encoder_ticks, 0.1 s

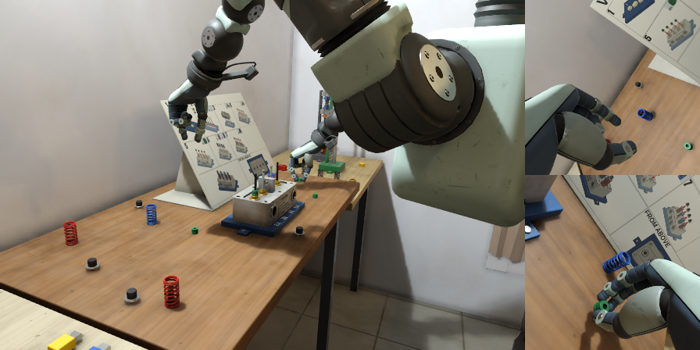R joints 112 39 39 91 19 -1 -65, 588 -216 39, 0 -1 -100, 87 50 0, 8, tips 13 28 104, 20 49 105, 5 48 105, -8 34 52. L joints 151 24 34 118 48 -1 3, 510 198 217, -1 0 -100, -98 -22 1, 13, tips 12 -21 104, 13 -57 106, 5 -36 62, -8 -33 55. Torso joints 713. Base. Camera -137 584 350, 72 -64 -27, -66 -75 3
3319,2495,2494,3078,2259,2031,1304,8,13,28,104,20,49,105,5,48,105,-8,34,52,3767,2322,2435,3386,2594,2035,2081,13,12,-21,104,13,-57,106,5,-36,62,-8,-33,55,713,0,0,2048

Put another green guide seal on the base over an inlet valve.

3397,2488,2513,3144,2319,2028,1349,0,13,32,103,20,47,104,5,47,105,-8,34,51,3767,2323,2435,3386,2594,2036,2081,13,13,-21,104,13,-57,106,5,-36,62,-8,-34,55,713,0,0,2048
